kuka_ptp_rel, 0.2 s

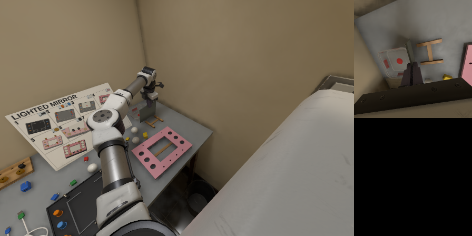R joints 2 98 90 53 95 90 23, 873 -317 119, 21 4 -98, -96 -19 -22, 4. Torso joints 574. Base. Head -38 40. Camera 236 -52 574, 60 -47 -65, -62 -79 0

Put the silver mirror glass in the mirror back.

PTP_REL {A1 0.17, A2 0.98, A3 -0.42, A4 -0.48, A5 -0.48, A6 0.89, A7 0.39}
GRIP(0.1)
